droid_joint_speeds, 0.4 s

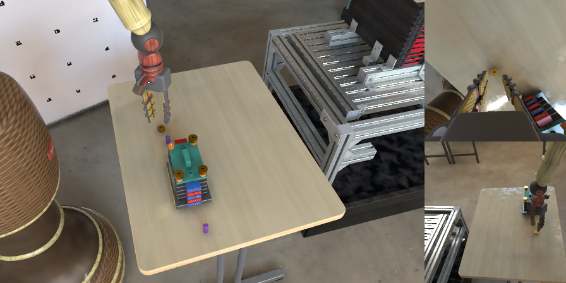R joints -12 22 44 94 0 19 -48, 513 103 773, 1 0 -100, 87 -50 1, 36. Torso joints 238. Camera 512 -713 1538, 14 66 -74, 98 -20 1

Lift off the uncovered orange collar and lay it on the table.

[0.28, -0.33, -0.14, 0.18, 0.01, 0.29, 0.76, 0.72, 0.000]
